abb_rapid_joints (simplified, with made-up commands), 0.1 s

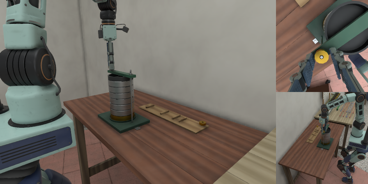R joints -52 10 -25 105 5 66 48, 402 208 273, 0 0 -100, -40 -92 0, 37. Torso joints 320. Base. Camera -24 -561 373, 59 76 -27, 79 -62 -2
MoveAbsJ [-51.9,10.1,-25.4,104.8,4.8,65.9,48.3], v10, fine, tool0;
g_MoveTo 37.3;
Set_torso [319.6];
Set_base [0.0,0.0,0.0];

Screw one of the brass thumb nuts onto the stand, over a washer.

MoveAbsJ [-48.7,9.9,-22.0,104.8,4.1,65.9,22.2], v150, fine, tool0;
Set_base [0.1,0.2,0.0];
